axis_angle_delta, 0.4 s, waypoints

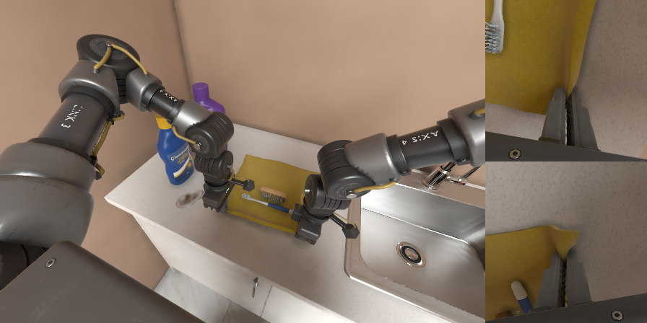R 433 -12 28, 3 5 -100, -100 -1 -3, 4. L 419 230 28, 4 -3 -100, -100 -1 -4, 4. Base. Camera 127 34 557, 67 30 -69, 41 -91 0

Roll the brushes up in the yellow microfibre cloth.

right position: 3.7 -0.2 5.5; rotation: 0.63 0.78 0.00 3.4; gripper: 0.0
left position: 4.4 0.2 5.6; rotation: -0.41 0.91 -0.01 3.0; gripper: 0.0
base: 0.0 0.0 0.0
